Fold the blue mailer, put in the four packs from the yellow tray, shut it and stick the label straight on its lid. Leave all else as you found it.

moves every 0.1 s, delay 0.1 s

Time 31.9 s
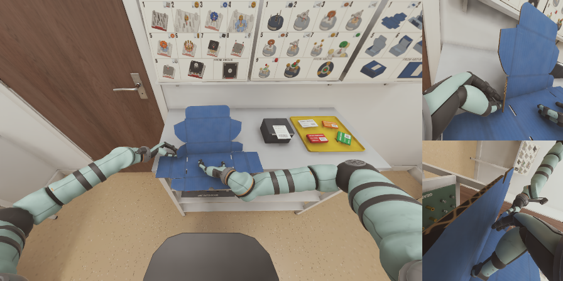C549 R500633333496550587400494499081t512493602i517583606m503590605e594584292 L460629342586549489495487401001t513466604i518453605m503453605e382590265 E500545

L517493488501490504500t500503501e503513488
L520494490501488506500e516537479
L518495495502486508500
L517497499503485509500t501500500
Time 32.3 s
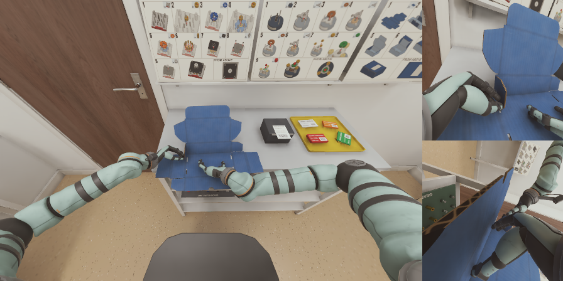C549 R500633333496550587400494499080t512493602i517583606m503590605e594584292 L468627338583556504512489401003t513469605i518453605m503453605e382594260 E500545

Ri505492501 L517498502503485509500t500499499
L515499503503486507500
L513500503502488506500
L511502503501490506500
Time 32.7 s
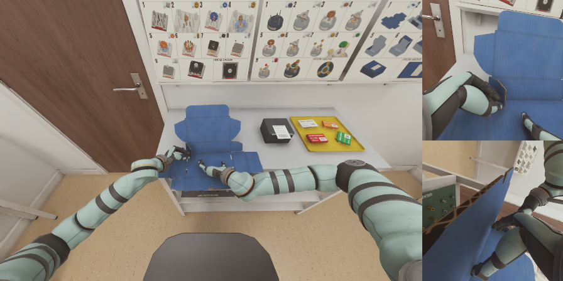C549 R500633334496550587400494499080t512493602i518583606m503590605e593584292 L474626339573564523533496406002t513468604i518453605m503453605e397610255 E500545

Ri505491502 L502499502
Ri505490502 L490497499499502501500i500500501
L480495497497508499500
Ri505490502 L473493496496512498500
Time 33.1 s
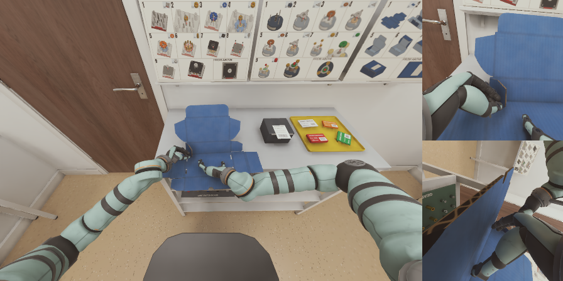C549 R500633334496550587400494499080t512494602i518583606m503590605e593584292 L472626339570567525536497407002t513468604i518453606m503453605e401613254 E500545

L472492496495511498500
L476491497494507498500
Ri505491501 L485493498496504498500e479476503
Ri505492501 L494496500
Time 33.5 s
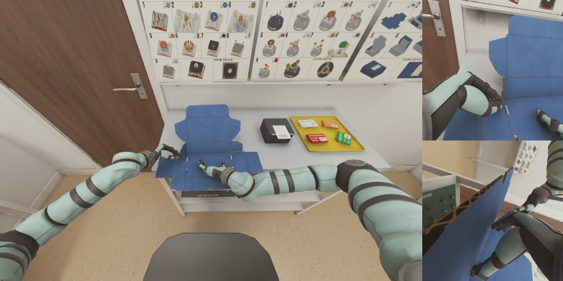C549 R500633334496550587400494499080t512493602i518582606m503590605e594584292 L462623337575565511524489403002t513468604i517453606m503453605e385599255 E500545

Li500500499
hold
Ri505491502
Ri504490502
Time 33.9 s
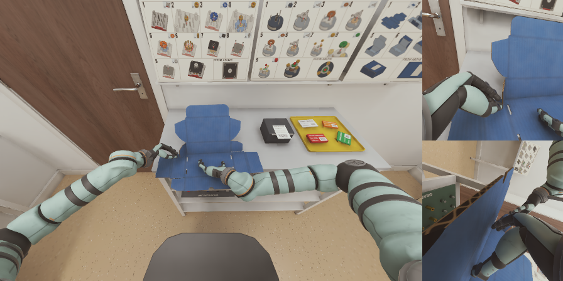C549 R500633334496550587400494499080t512493602i517583606m503590605e593584292 L461622337575565510523489403002t513468604i518454605m503453605e382596256 E500545

L501500500
Ri505491501 L501500501
hold
L501499500
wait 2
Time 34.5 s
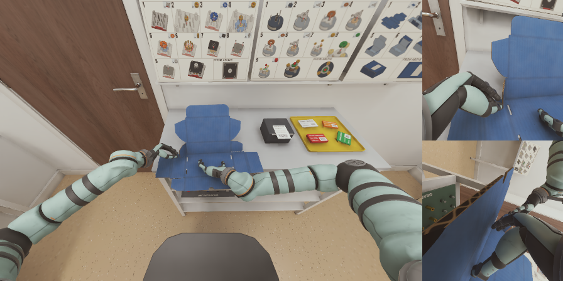C549 R500633334496550587400494499080t512493602i518583606m503590605e593584292 L461623337575565510523489403002t513468604i518454605m503453605e383596256 E500545

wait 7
Le495490506
Le488477513
L501499500e486471516
Le488470517
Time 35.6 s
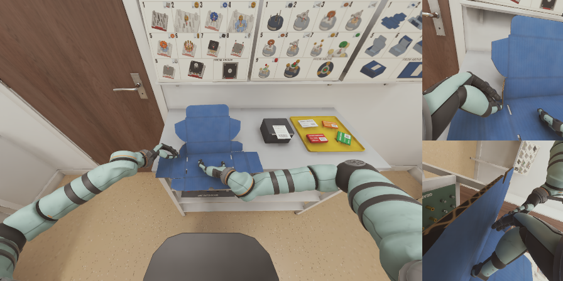C549 R500633334496550587400494499080t512493602i518583605m503590605e593584292 L461623337575565510523489403002t513468604i518454605m503453605e380592259 E500545

R502501500498501499500t502512503i501492501m500495500 L500498496e491478509
R503496497496503499500t501511502i501495500 L499498489501499501500e495494495
R502491496495505501500i500496500m500495500 L500499481503498501500e497505484
R500486495494507506500i500497499m500495500 L500499475504497500500
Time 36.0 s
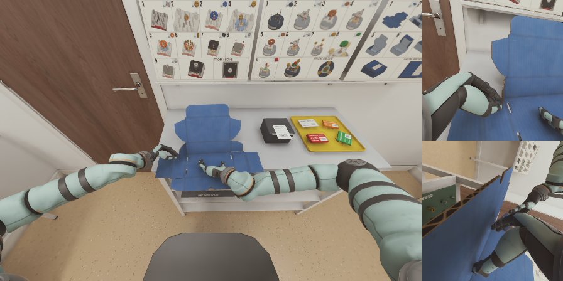C549 R501632332498552585400494501070t512500604i518579606m503586605e594584291 L460622335575565511524489403002t513468604i518454605m503453605e376583261 E500545

R499487496494509510500t500503500i500497500m500495500 L500498472504497500500
R499491499495509513500t500503500i500496500m500495500 L501499471504497500500
R498494501497509514500t500503500i500495500m500495500 L503500471504496500500
R498496501497509515500t500504500m500495500 L505502473503494500500
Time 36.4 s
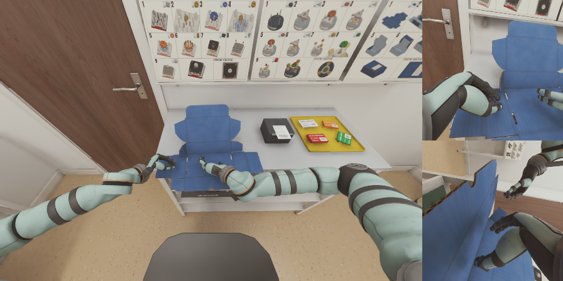C549 R500628332500560580403481514059t513506604i518575605m503580605e594587289 L460623324574565519528495404002t513468604i518454605m503453605e375588249 E500545

R499496501496509515500t500504500i500496500m500495500e498517487 L508503475502493499500
R499495501496509514500t500504500i500495500m500495500e497515489 L510503477501492498500
R499495501494510513500t500504500i500495500m500495500 L512503480500491497500
R499496501492510511500t500504500i500495500m500495500 L513504483500491497500e522524478
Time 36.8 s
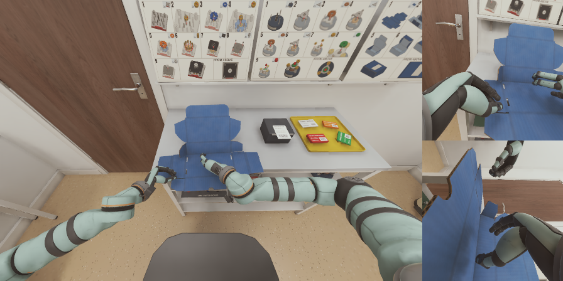C549 R499627332497564576413461529049t513510604i518569605m504574605e593595283 L463624313572563528538498408002t513468604i518454605m503453605e380599236 E500545

R499497500490510509500t500504500i500495500m500495500 L513504484500491497500
R500498500488510507500t500503500i500495500m500495500 L513504484499491497500
R500498500488510507500t500503500i500495500m500495500 L513504484499491497500
R500497501488510507500t500504500i500495500m500495500 L513504484499492497500
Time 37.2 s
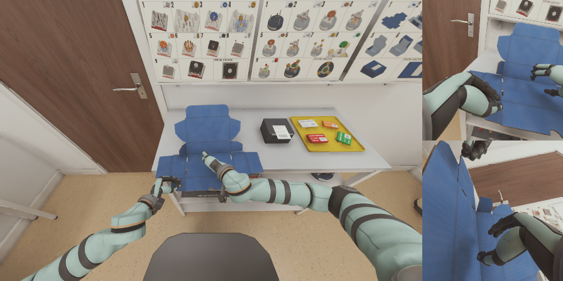C549 R499626333499575566425456549039t513514604i518563605m504568605e590600280 L468626306570560538551495414002t513468604i518454605m503453605e391609225 E500545

R500497501487510506500i500495500m500495500 L513504485499492497500
R501498500487510506500t500504500i500495500m500495500e491506500 L513505486500491496500
R500498501487509506500t500504500i500495500m500495500 L512507488500491496500
R500497502485507504500t500504500i500495500m500495500 L511509491500492496500e522506484
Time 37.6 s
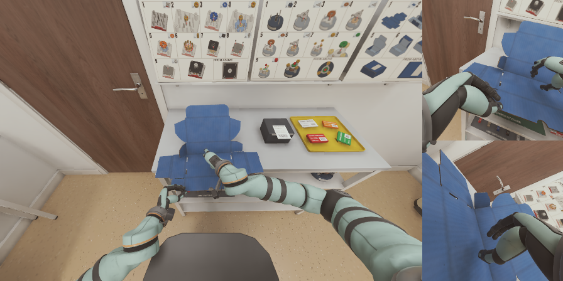C549 R499626333499587549439460568029t513518604i518557605m504562605e586603279 L474628300568557547561491422002t513468604i518454605m503453605e403615214 E500545

R500497502484504502500t500504500i500495500m500495500 L510511494501492496500e519504487
R500498502483502500500t500504500i500494500m500495500 L510512496501492496500
R500498502483501499500t500504500i500494500m500495500 L509512497501492496500
R500497501483500499500t500504500m500495500 L509514498501492495500
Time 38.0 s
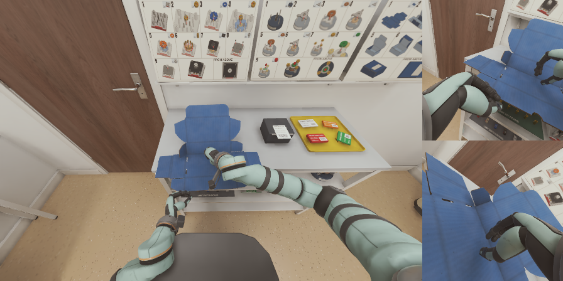C549 R499626334498596527446477581019t513522605i518551606m504556605e582602283 L478633298565552556570488430002t513468604i518454605m503453605e413617207 E500545

R501498502484497498500t500505500m500495500 L509514499501493495500
R502501505487492498500t500505500m500495500 L508514500501493495500
R503503507491487499500t500505500m500495500 L508512502502492496500
R504505507496484500500t500504499i500497499m500498499 L509508505502493496500e518504502
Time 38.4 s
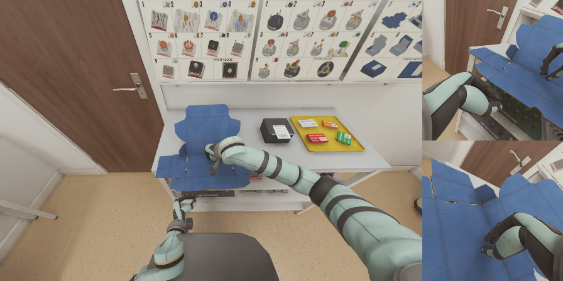C549 R499627334500600503441498580008t513528605i518547606m504550605e581597288 L482640298561546564577483439002t513468604i518454605m503453605e422619203 E500545

R505506507499483500500t501515495i499490496m500495498 L509505507501495497500e513505508
R506506507500483500500t500502499i500499499m500499499 L507502508501496498500e509505510
R504507506500486501500t501508497i500496498m500497499 L506500508502497499500e507505510
R502509503501493501500t502513495i499492497m500496499 L506499508502498499500
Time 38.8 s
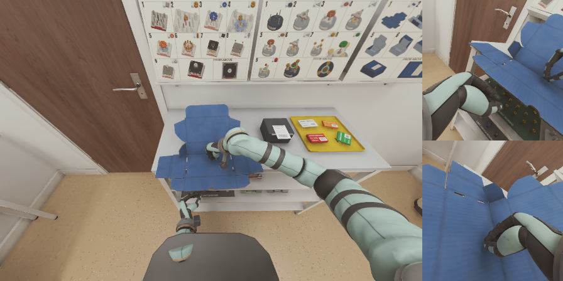C549 R501630338501600499422501563000t513535603i517543604m504545604e584593290 L485643301557542570581481445002t513468604i518454605m503453605e428621205 E500545

R500508500501498500500t502513495 L505499507501498499500
R500506499500499500500t502510496i499492497m500498499 L504498506501498499500
R501506499t501495502i501504501m500503501 L502499504
R501506499i501506502m500504502 L501499502
